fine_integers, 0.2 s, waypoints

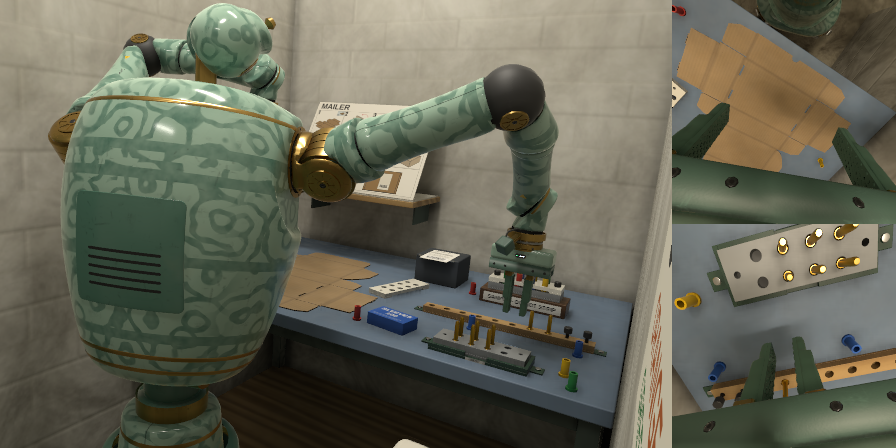R 232 -593 883, 0 2 -100, 31 95 2, 20. L 349 -16 1093, 0 0 -100, 0 100 0, 110. Base. Camera -804 -455 1203, 96 21 -18, 23 -97 7
23189,-59288,88251,-4880,-30984,-252,1960,34890,-1571,109268,-14,31414,12,11000,0,0,0

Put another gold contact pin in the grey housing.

27953,-62023,88200,-4908,-31035,-182,1960,34863,-1534,109286,-15,31418,7,11000,-5,2,-3
